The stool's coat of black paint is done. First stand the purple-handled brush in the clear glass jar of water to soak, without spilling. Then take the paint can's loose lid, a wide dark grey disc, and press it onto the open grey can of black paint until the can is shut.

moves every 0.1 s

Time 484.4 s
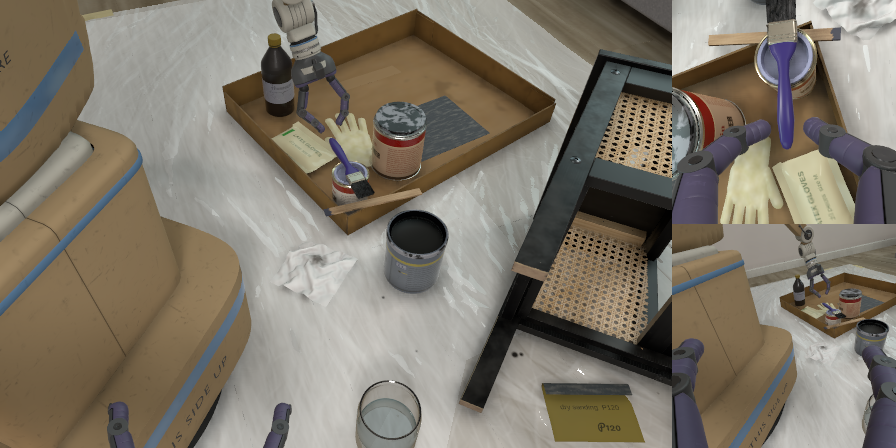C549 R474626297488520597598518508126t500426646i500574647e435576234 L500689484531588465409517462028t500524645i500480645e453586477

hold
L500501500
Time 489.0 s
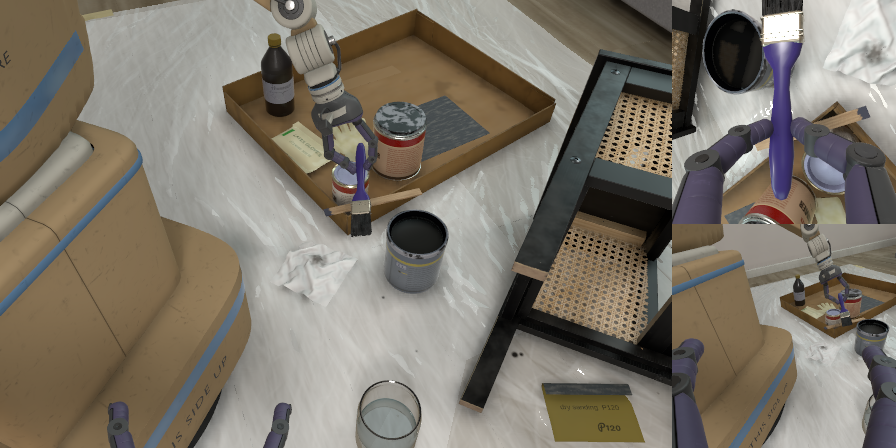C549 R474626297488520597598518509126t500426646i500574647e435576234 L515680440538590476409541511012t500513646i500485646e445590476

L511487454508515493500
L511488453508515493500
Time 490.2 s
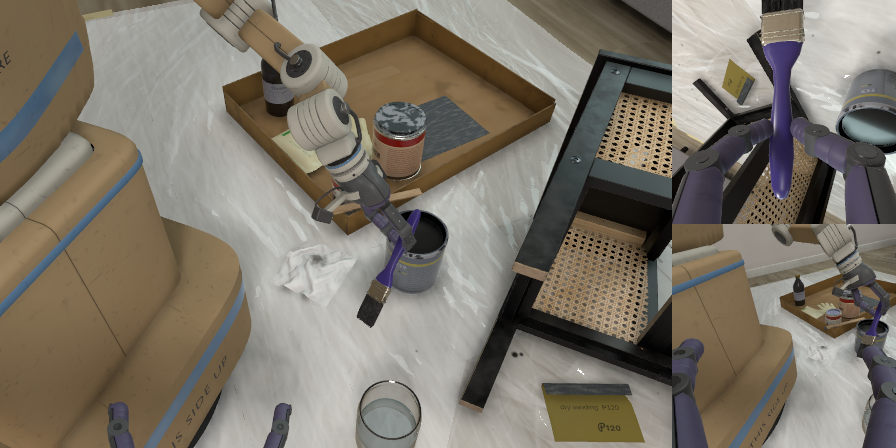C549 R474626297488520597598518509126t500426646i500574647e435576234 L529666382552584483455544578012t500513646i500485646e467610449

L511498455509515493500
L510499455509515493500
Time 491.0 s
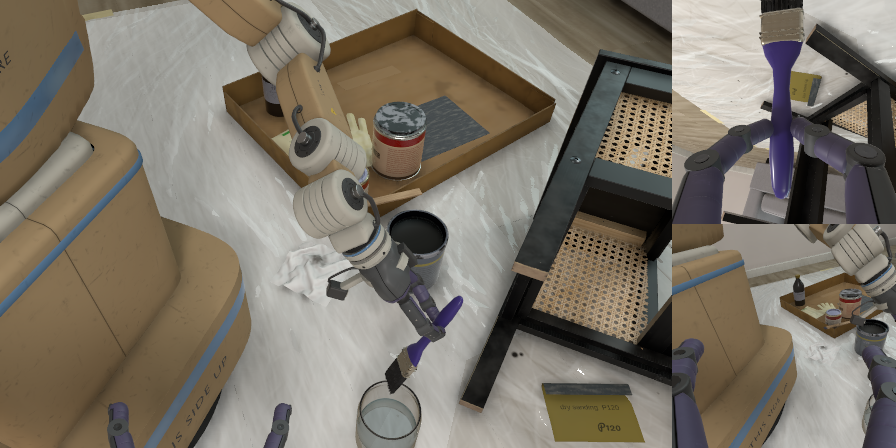C549 R474626297488520597598518509126t500426646i500574647e434576234 L539665346561577481500524597012t500513646i500485646e488607421

L505500477504508497500
L503501487502505498500
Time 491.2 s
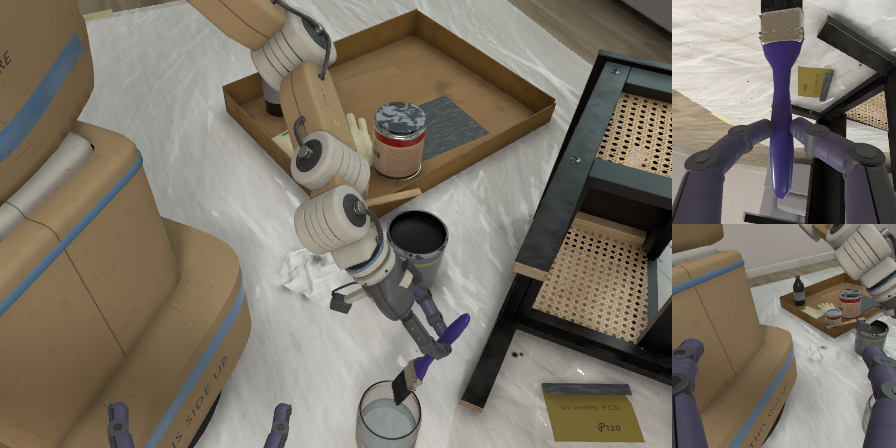C549 R474626297488520597598518509126t500426646i500574647e434576234 L540664340562576480506520598012t500513646i500485646e489606416

L502501494
hold
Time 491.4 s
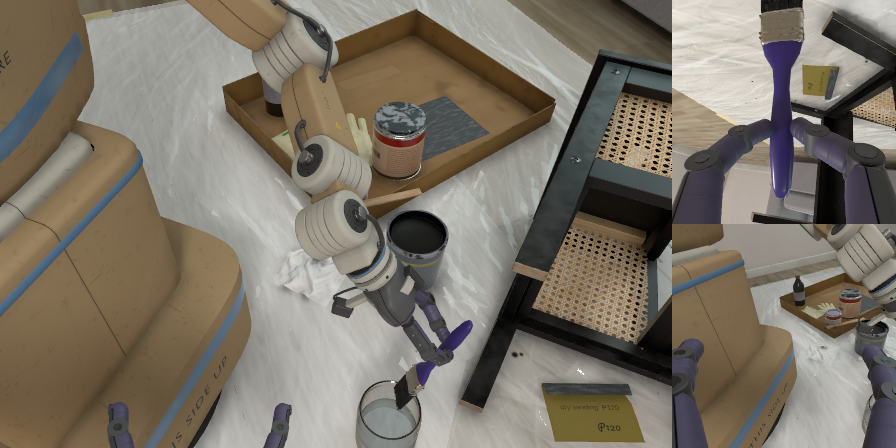C549 R474626297488520597598518509126t500426646i500574647e434576234 L540664339562575480508520598012t500513646i500485646e490605415

hold
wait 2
L500502500501500500500
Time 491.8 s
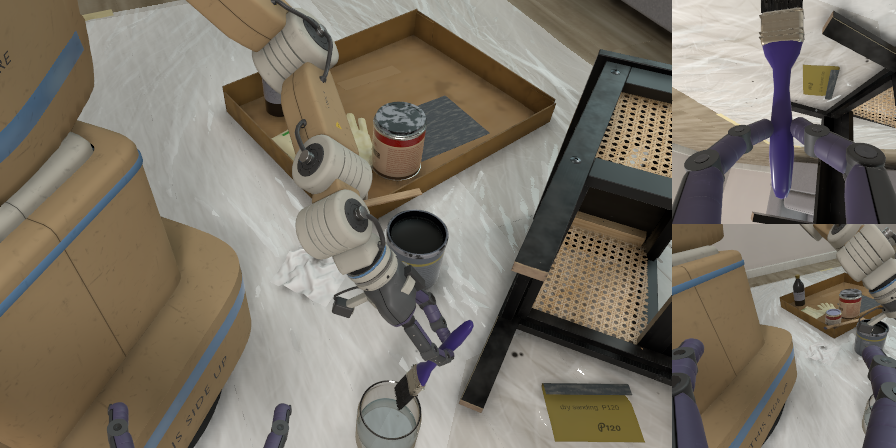C549 R474626297488520597598518509126t500426646i500574647e434576234 L540664339562576479508520598012t500513646i500485646e490605415

Le503498499
L500502500
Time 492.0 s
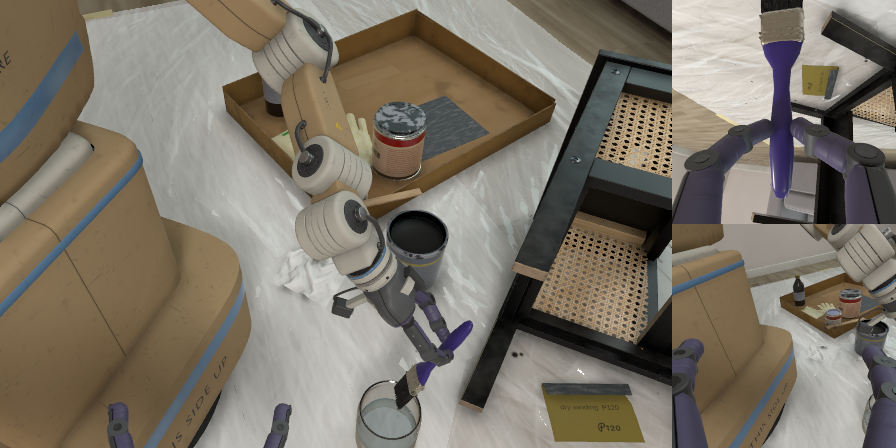C549 R474626297488520597598518509126t500426646i500574647e434576234 L540664339562576480508519598012t500513646i500485646e490605414

L501502501
hold
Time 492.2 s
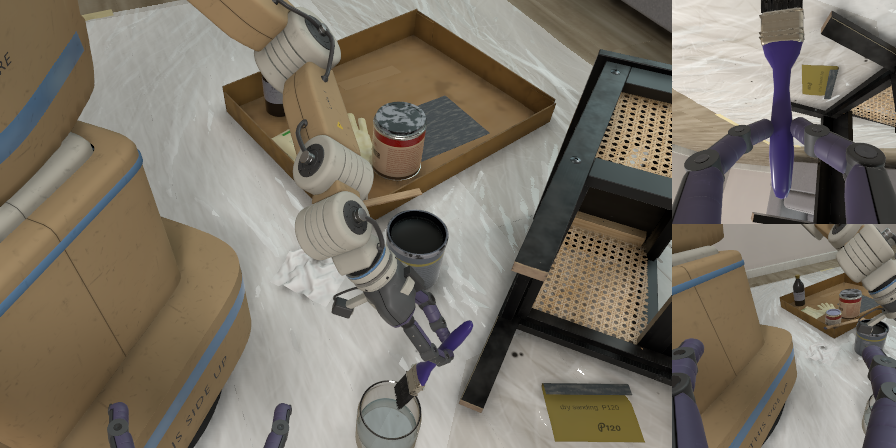C549 R474626297488520597598518509126t500426646i500574647e434576234 L540665339562576480508519598012t500513646i500485646e491605415

hold
L499507500499500501500
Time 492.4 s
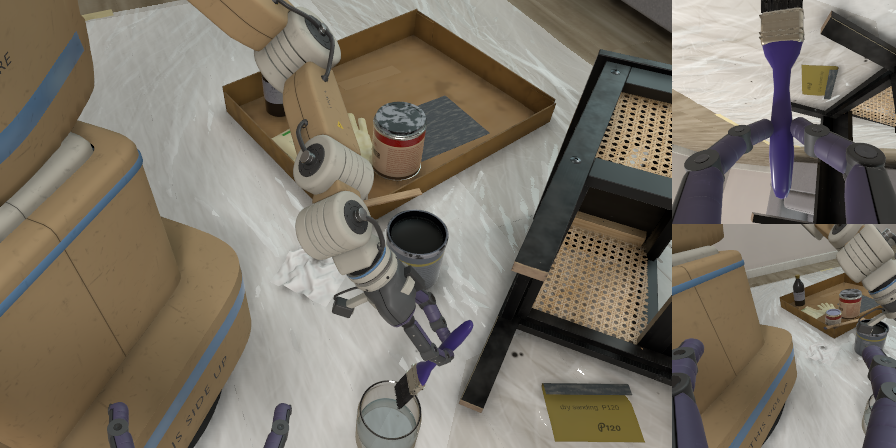C549 R474626297488520597598518509126t500426646i500574647e434576234 L540665339562576480508519598012t500513646i500485646e491605415

L498514500498500502500
L496524499498500502500
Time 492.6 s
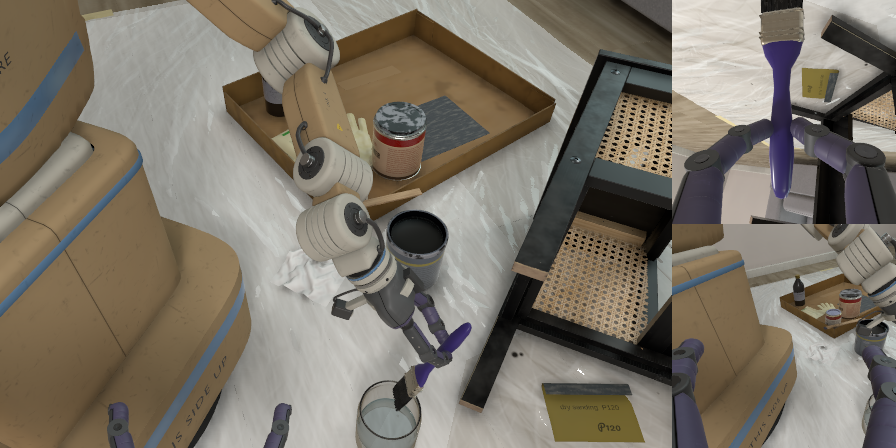C549 R474626297488520597598518509126t500426646i500574647e434576234 L540667339561576479508521598012t500513646i500485646e490605415

L494532498498500502500
L493538498
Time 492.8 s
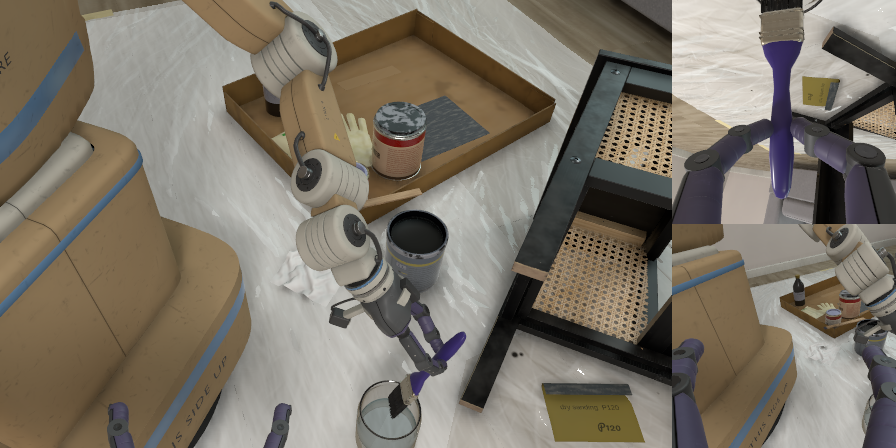C549 R474626297488520597598518509126t500426646i500574647e434576234 L539673339560577478507522597012t500513646i500485646e489606413

L492541498
L492541498
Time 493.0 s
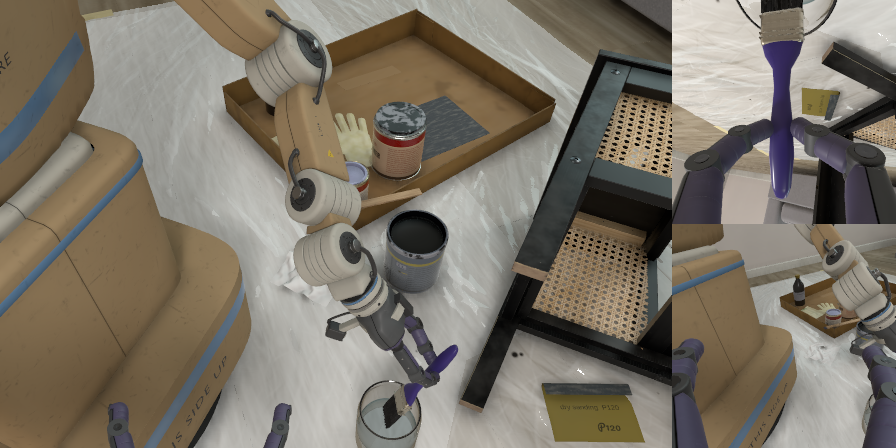C549 R474626297488520597598518509126t500426646i500574647e434576234 L537681338560577478507522597012t500513646i500485646e487608410

L492539498
L494535498
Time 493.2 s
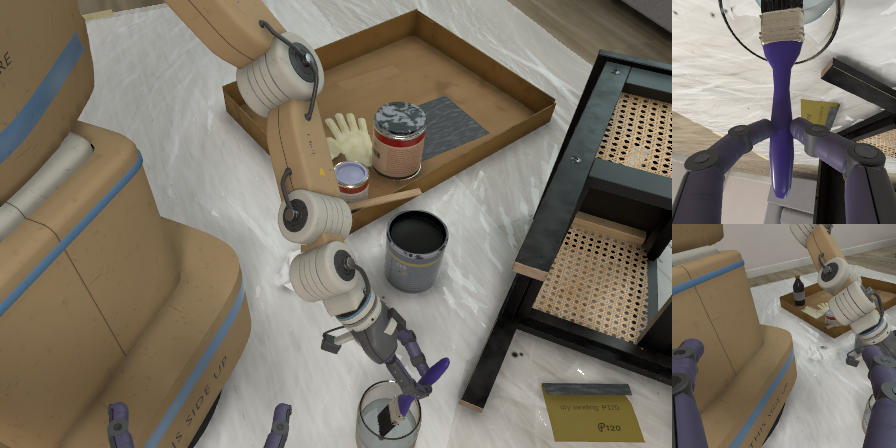C549 R474626297488520597598518509126t500426646i500574647e434576234 L536689338560577478507522597012t500513646i500485646e484609406

L495529498
L496522499
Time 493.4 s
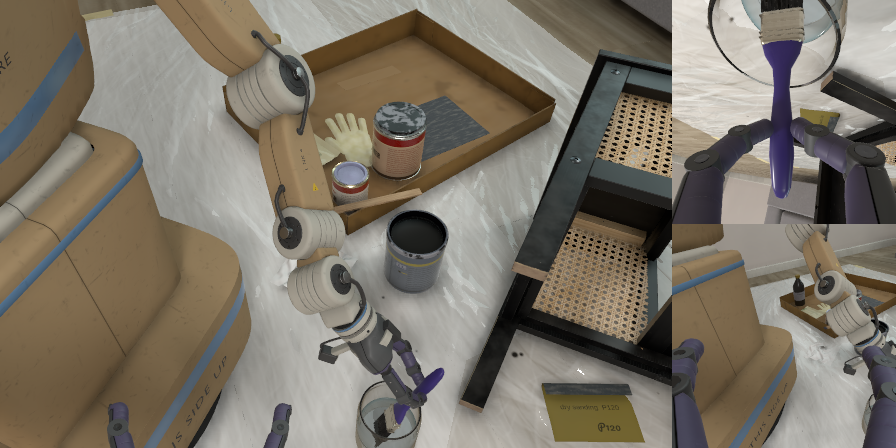C549 R474626297488520597598518509126t500426646i500574647e434576234 L535695337560577478507522597012t500513646i500485646e482611402

L497517499
L498511500
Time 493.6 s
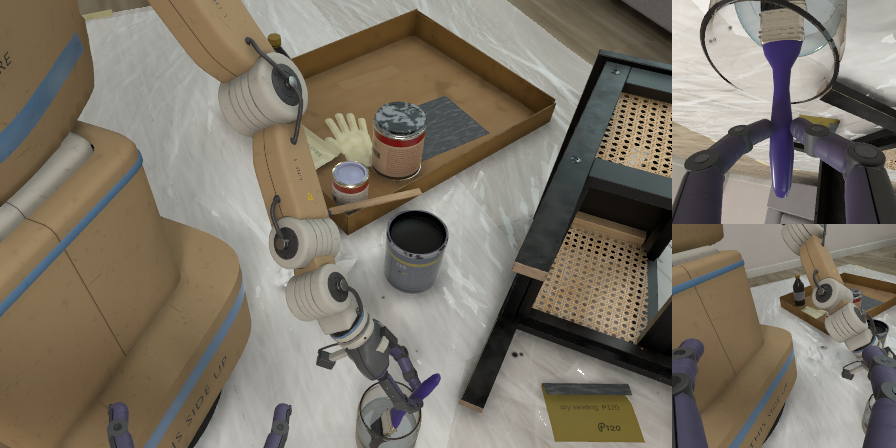C549 R474626297488520597598518509126t500426646i500574647e434576234 L534699337560577478507522597012t500513646i500485646e480612399

L499507500
L499504499
